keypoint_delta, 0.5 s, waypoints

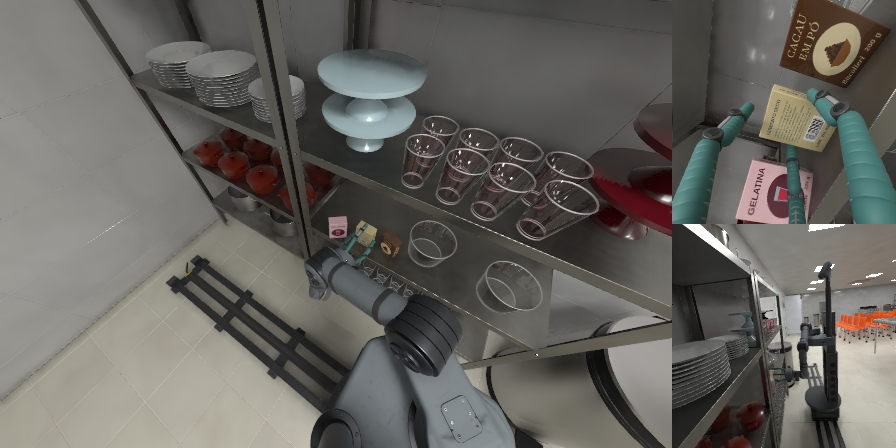R 120 802 534, 60 0 80, 70 50 -52, 92. Base. Camera 1601, 0 81 59, 100 0 0

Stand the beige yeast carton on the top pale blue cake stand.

R456336447497501499494496508
